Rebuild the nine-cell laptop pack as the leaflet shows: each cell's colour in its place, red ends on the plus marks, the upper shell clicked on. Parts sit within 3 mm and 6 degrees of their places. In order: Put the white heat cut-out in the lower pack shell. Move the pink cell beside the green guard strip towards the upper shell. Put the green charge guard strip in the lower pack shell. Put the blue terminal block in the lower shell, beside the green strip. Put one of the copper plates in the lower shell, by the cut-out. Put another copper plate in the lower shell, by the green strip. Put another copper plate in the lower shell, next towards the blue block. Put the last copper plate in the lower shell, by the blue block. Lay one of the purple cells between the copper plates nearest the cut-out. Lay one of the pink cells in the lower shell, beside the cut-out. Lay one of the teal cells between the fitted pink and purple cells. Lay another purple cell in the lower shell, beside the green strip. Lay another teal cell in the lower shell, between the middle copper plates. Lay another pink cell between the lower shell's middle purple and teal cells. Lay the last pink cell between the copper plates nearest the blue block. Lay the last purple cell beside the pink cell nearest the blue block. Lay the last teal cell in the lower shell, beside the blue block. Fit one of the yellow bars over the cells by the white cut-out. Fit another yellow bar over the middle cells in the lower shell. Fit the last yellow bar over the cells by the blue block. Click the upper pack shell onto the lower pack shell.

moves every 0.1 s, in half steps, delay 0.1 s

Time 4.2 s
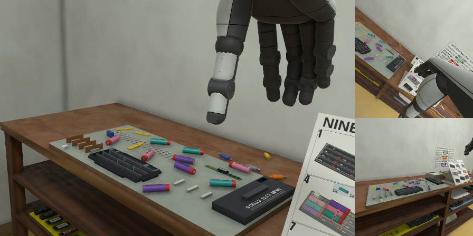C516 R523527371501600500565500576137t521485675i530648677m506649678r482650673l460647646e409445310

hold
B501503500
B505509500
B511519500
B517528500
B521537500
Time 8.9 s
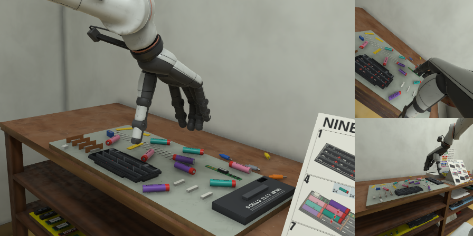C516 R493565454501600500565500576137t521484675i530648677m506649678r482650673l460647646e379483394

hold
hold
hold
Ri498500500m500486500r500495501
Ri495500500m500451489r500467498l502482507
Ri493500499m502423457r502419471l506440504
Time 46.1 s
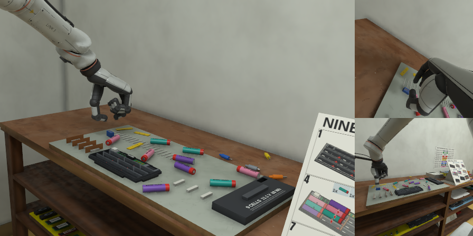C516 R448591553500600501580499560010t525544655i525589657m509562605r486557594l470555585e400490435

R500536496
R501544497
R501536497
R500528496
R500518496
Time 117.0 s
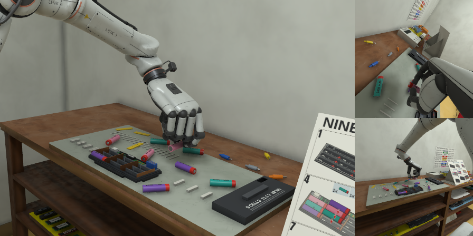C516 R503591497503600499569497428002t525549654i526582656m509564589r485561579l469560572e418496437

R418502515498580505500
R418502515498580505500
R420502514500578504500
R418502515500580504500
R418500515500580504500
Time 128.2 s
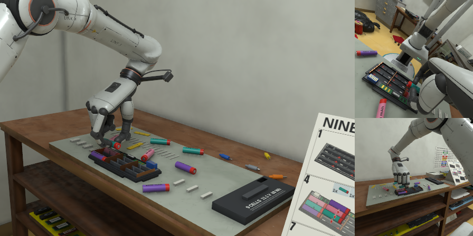C516 R456595502500600497431498428003t525549655i526582657m509564590r486560580l469559572e422504447

hold
hold
hold
R499498498501500502500
R499500498502500504500
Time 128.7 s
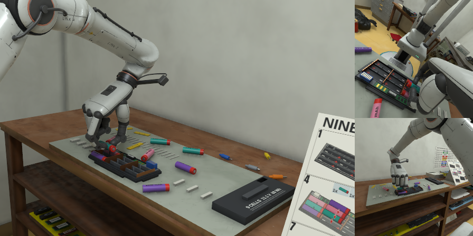C516 R454597503500600498429499429003t525549655i526582657m509564590r486560580l469559572e422504447

R501504497510500511500
R503508496518502518500
R503510496513502514500
R501508497
R500504496
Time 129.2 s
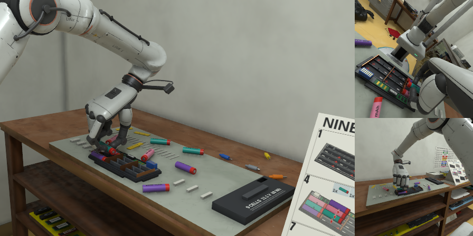C516 R453599503490599507429498430003t525549655i526582657m509564590r486560580l469559572e424503446

R502502495499500498500
R501502497493500490500
R498504501485500483500
R496504502487500486500
hold
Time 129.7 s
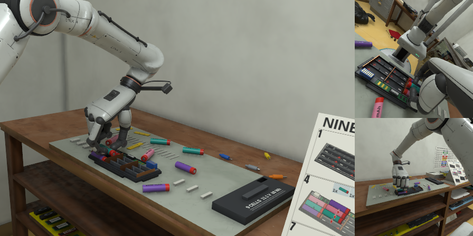C516 R454601503496600501429498430003t525549655i526582657m509564590r486560580l469559572e423504447

hold
hold
hold
hold
hold
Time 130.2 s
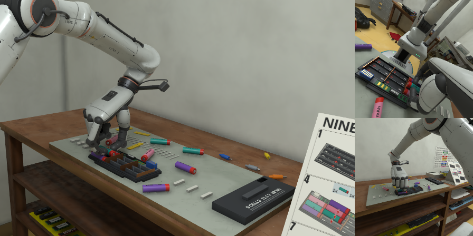C516 R454601503498600499429498430003t525549655i526582657m509564590r486560580l469559572e423505448

hold
R500498496
hold
hold
hold
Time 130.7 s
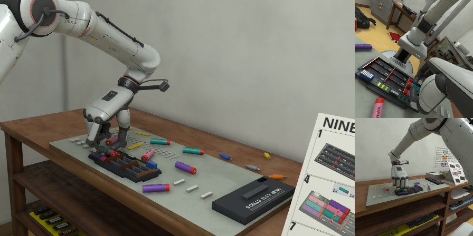C516 R454601502498600499429498430003t525549655i526582657m509564590r486560580l469559572e423504448

hold
R499496498504496503500
R500494496504492505500
R502494495501494502500
R502496495496500495500
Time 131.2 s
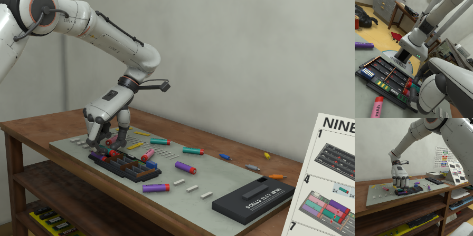C516 R454600502497600501431498427003t525549655i526582657m509564590r486560580l469559572e423504448

R499500498487500486500
R498504501481500480500
R496506502487500486500
R497500499496500495500
hold
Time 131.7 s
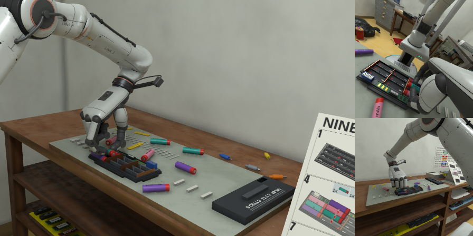C516 R454601502507599490431498428002t524549654i526582657m509564590r486560580l469559572e421506451

hold
hold
Rt501504498i501496498
Rt499500500i500499500
Rt500499500i500501500
Rt500498500i500502500
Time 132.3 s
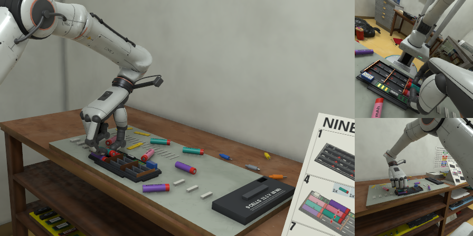C516 R454601502507599490431498428003t524549655i526582657m509564590r486560580l469559572e421506451

Rt500498500i500503500
Rt500497500i499503500
Rt500494500i499506500m500499506r500500504l501498505
Rt500494500m500499508r500498505l500498504
Rm500500508r501496506l501497508
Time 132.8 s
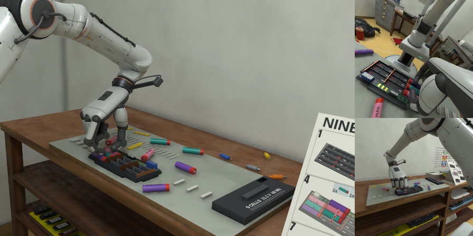C516 R454601502507599490431498428010t524544654i525588657m509563593r486560582l469558574e421506451

Rt500497501m500500508r500498508l501499504
R501498497m500499507
R501496497m500500503r500501505l500500502
R501490497i500499499m500500503r500500503l500500502
R500482500t501501500m500500502r500500503l500500502
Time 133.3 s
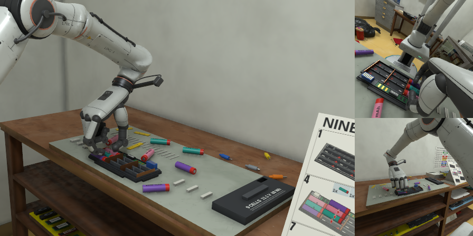C516 R454601502507599490431498428015t524540655i525590657m509562603r486557592l469556581e421506451

R499470498t500504500l501500502
R499460498l501500502
R508464489500494500500l501500502
R524482471501484502500l500499502
R543498446502470504500
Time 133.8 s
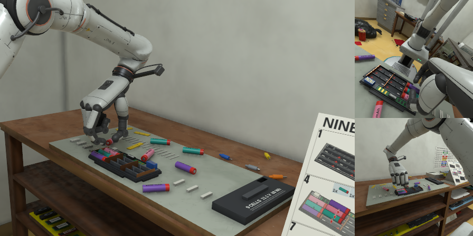C516 R455593501507599491433498425011t524544655i525589656m509562605r486557594l470556584e420504449

R562500426503456505500
R572498414503450505500
R576500410503446505500
R576500410500446504500
R575500412500448504500
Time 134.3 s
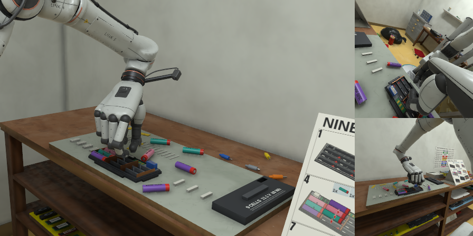C516 R472593481504600497471499404010t524544655i525589656m509562605r486557594l469555585e419496438

R576500410500446504500
R573500411498448505500
R563498425497454504500
R545498447498468501500
R525500470497482499500
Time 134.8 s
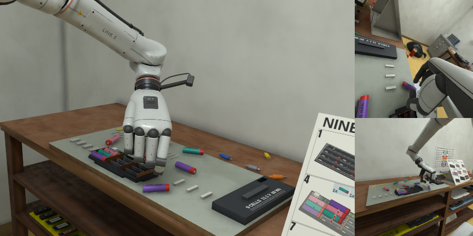C516 R491593459499600499516499401010t524544655i525589656m509562605r486557594l469555585e416490425

R511500486496492497500
hold
hold
hold
hold
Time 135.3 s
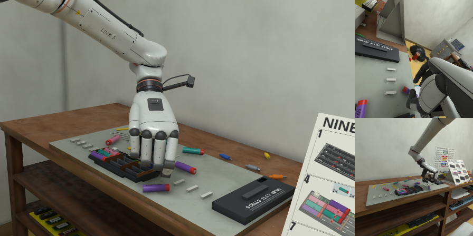C516 R493594457500600497521497402010t524544655i525589656m509562605r486557594l469555585e415489423

R499518498502500499500
R499536498
R499542498
R499538498
R497528499
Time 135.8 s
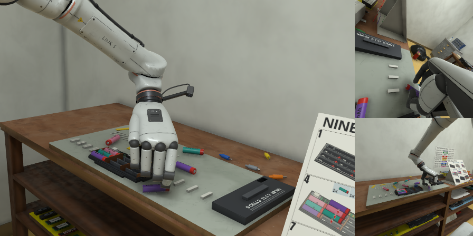C516 R493601457501600498521498402010t524544655i525589656m509562605r486557594l469555585e417490424

R497518499
R499508498
hold
hold
hold
Rt500505499i500495500
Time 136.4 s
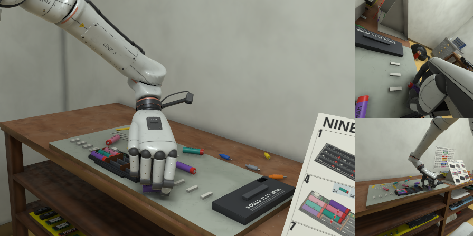C516 R493605457501600498521498402010t524544655i525589656m509562605r486557594l469555585e418491426

hold
Rt500504500i500495500
Rt500502500i501495500
Rt500502500i501495500
Rt500500499i500499499r500500499l501501499
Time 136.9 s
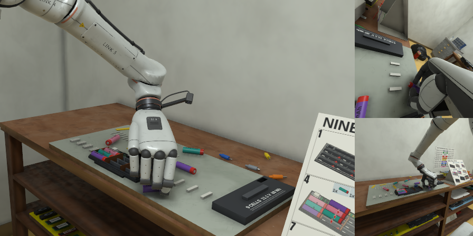C516 R493605457501600498521498402003t524549655i526583657m509562605r486557594l469555585e418491426

Rt501503497i501496497m500500497r500501496l501501497
Rt501507496i501493496m500500495r500500496l501501496
R500494500r500500496l501501496
R499486498t501508497i501492497m500500495r500500496l501501496
R499472498t501509497m500500496r500500496
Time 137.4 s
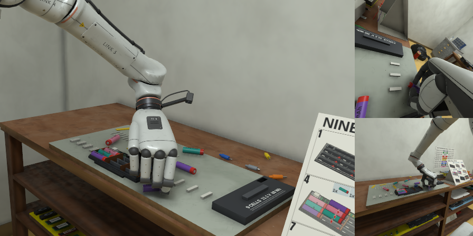C516 R493604457501600498521498402002t525549654i526582656m509562600r486557589l470557580e418491426

R499458498m500500496r500501496l500501497
R494452510500508500500m500500496r500501496l500501497
R484458526502520499500i502491496m500500496r500501496l500501497
R470468548503538501500t501509496m500500496r499501496l500501497
R456478570504556500500m500500496r499501497l500501497
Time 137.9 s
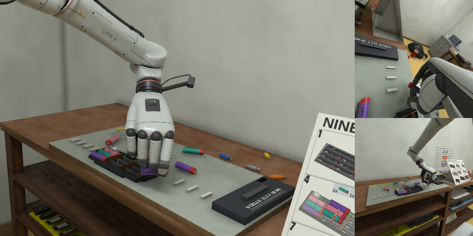C516 R491594461501600499511499401002t525549654i526582657m509562593r486558583l470558575e416490424

R446488586506568499500
R442496591507572501500m500502498r500502498
R440506591507572501500
R442518586506568499500
R451524573506558499500
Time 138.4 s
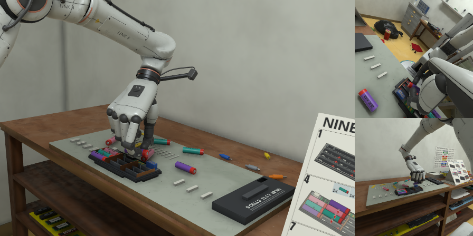C516 R477592484503600503451504413003t525549654i526582657m509564589r486560580l469559573e423497436

R466526550506540499500
R482520527507522501500
R491510509505510502500
hold
hold
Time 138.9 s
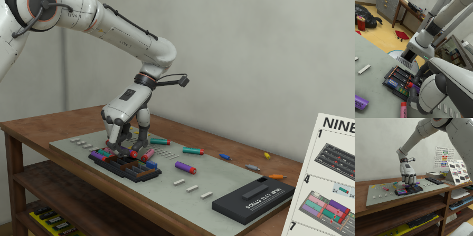C516 R470597494505600504429506429003t525549654i526582657m509564589r486560580l469559573e425501442

hold
R500502500493502490500
R498504501484502481500
R498506501487502486500
R499508498
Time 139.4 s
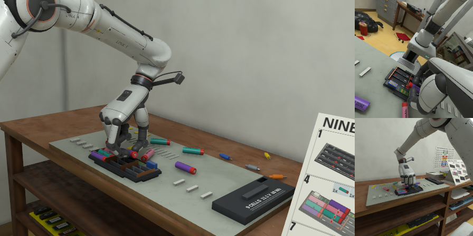C516 R471598494513599498429507430003t525549654i526582657m509564589r486560580l469559573e424502443

R499506498
R496502502503500501500
R498504501508500507500
R500510496513500514500
R504516494512500512500
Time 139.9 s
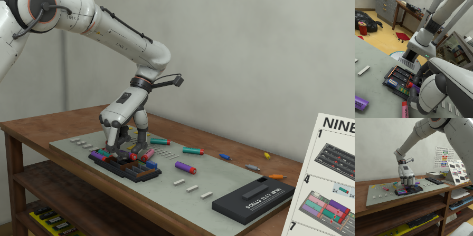C516 R470600494510599500429507430003t525549654i526582657m509564589r486560580l469559573e425502444

R502516495508500507500
R500512496
R501502497503500501500
hold
hold
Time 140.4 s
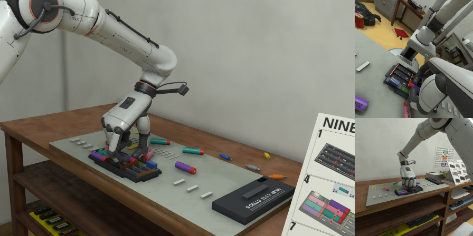C516 R470603494505600505428508431003t525549654i526582656m509564589r486560580l469559573e426502442

hold
hold
Rt501507497i500494497
Rt500502499i500498499
Rt500499500i500501500
